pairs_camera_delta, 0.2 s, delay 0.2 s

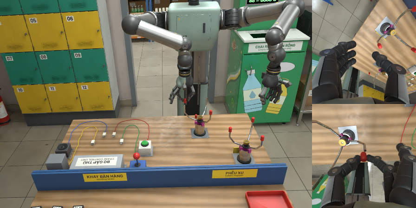R 161 -28 1523, 6 85 52, -100 4 4, 9, tips 0 -15 144, 23 77 145, 0 12 146, -23 81 144. L 549 -20 1344, 5 85 52, -85 31 -43, 37, tips 0 28 145, 23 -26 147, 0 -26 146, -23 -26 146. Base. Camera 996, -5 -86 -51

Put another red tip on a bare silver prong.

R: position x=-2 y=+2 z=+2 rotation rx=-0.2 ry=-0.1 rz=+0.2 grip=-9 thumb thumb_x=+0 thumb_y=+8 thumb_z=-3 index index_x=+0 index_y=+1 index_z=+0 middle middle_x=+0 middle_y=-14 middle_z=-6 ring ring_x=+0 ring_y=+0 ring_z=+0 | L: position x=+0 y=+0 z=+0 grip=-1 thumb thumb_x=+0 thumb_y=+0 thumb_z=+0 index index_x=+0 index_y=+0 index_z=+0 middle middle_x=+0 middle_y=+0 middle_z=+0 ring ring_x=+0 ring_y=+0 ring_z=+0 | base forward=+0 left=+0 turn_left=+0.0
